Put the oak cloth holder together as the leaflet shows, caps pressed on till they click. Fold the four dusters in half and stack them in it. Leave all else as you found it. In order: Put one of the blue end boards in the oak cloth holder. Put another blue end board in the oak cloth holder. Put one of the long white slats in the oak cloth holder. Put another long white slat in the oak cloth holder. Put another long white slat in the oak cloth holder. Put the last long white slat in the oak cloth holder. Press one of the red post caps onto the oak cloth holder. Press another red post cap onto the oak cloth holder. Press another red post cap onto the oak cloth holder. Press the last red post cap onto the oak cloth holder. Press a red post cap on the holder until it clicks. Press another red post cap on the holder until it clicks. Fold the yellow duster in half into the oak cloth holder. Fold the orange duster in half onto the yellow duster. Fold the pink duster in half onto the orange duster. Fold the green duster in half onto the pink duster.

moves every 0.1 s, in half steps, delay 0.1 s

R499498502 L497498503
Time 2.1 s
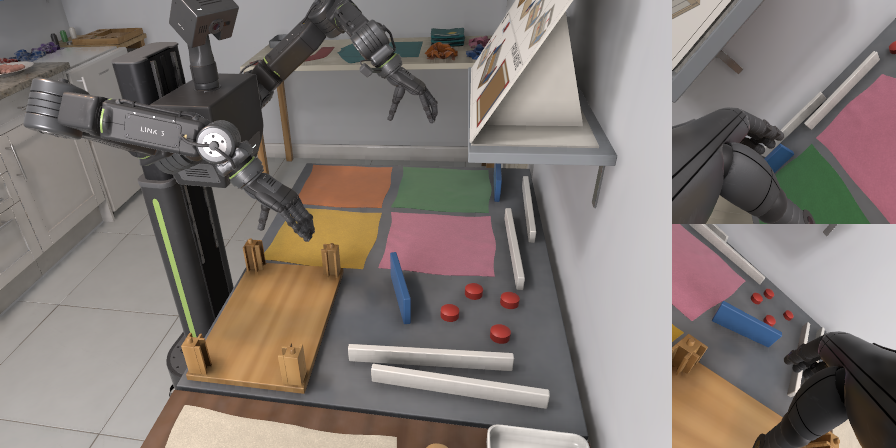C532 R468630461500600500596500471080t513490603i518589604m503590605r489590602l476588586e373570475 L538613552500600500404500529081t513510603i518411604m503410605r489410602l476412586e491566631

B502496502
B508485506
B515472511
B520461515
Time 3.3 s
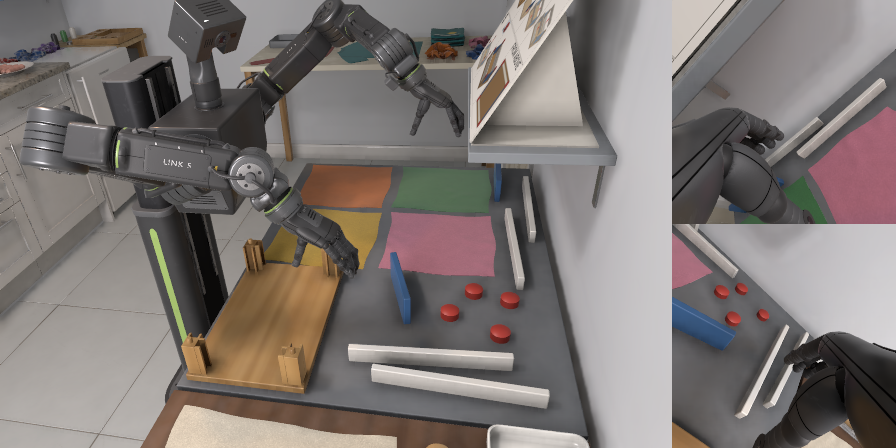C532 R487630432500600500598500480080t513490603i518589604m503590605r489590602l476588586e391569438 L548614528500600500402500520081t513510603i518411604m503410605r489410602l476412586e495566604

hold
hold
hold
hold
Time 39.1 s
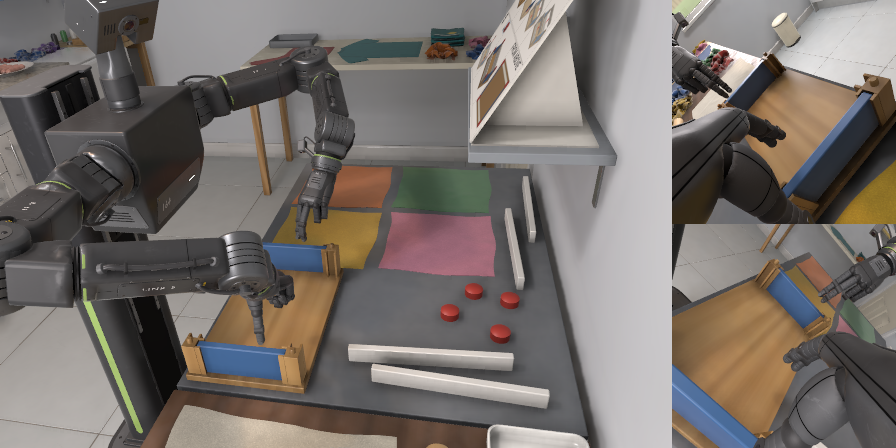C532 R466646418501600496514503599080t513490603i520589604m506589605r492534556l482533550e395583374 L481646492497600504544498590081t512510603i520412605m506411605r492466556l482467550e479589581

B553523501
B553523501
B550522500
B545520500
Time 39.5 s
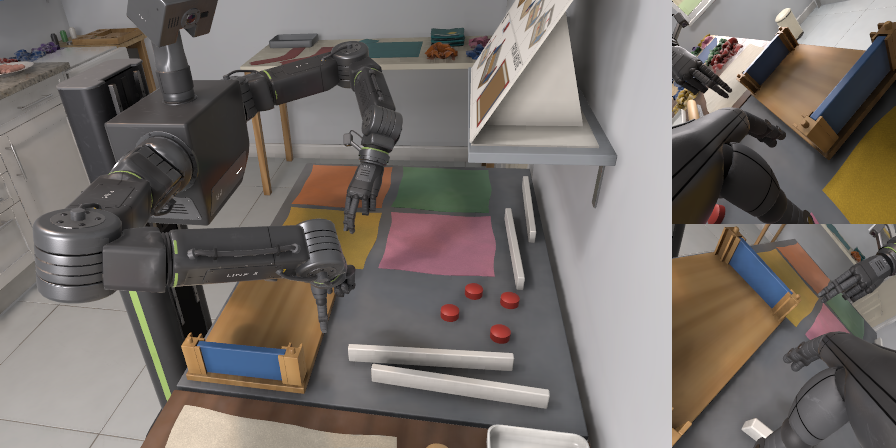C532 R491646423501600496513503599080t513490603i520589604m506589605r492534556l482533550e419583378 L506646497497600504544498590081t512510603i520412605m506411605r492466556l482467550e503589586

B539517500
B530513500
B520509500
B509504500
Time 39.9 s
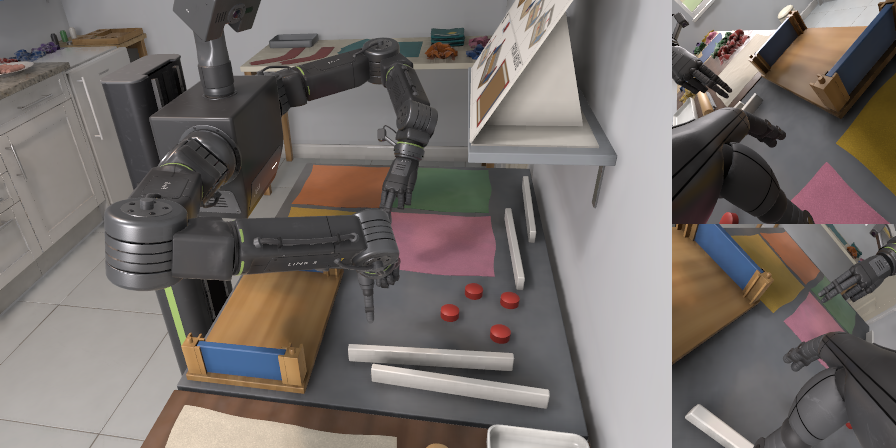C532 R508646427501600496513504599080t513490603i520589604m506589605r492534556l482533550e437583382 L523646501496600504544498590081t512510603i520412605m506411605r492466556l482467550e522588590

hold
hold
hold
hold
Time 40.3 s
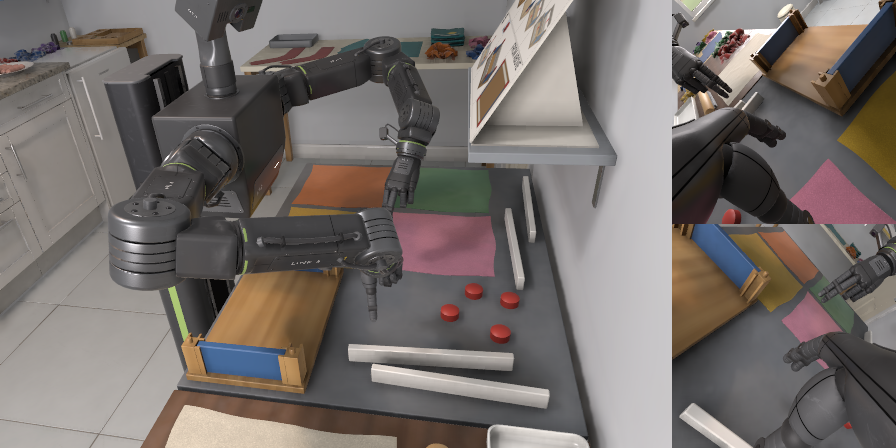C532 R508646427501600496513503599080t513490603i520589604m506589605r492534556l482533550e439583383 L523646501497600504544498590081t512510603i520412605m506411605r492466556l482467550e524588591

hold
hold
hold
hold
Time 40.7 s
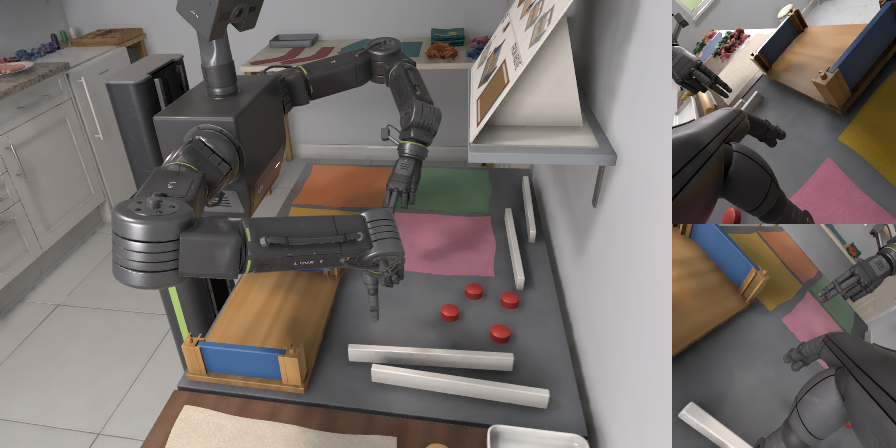C532 R509646427501600496513503599080t513490603i520589604m506589605r492534556l482533550e440583383 L524646501497600504544498590081t512510603i520412605m506411605r492466556l482467550e524589590

hold
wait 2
R498498499
R498498490500504500500
R495496481498506499500e490498500
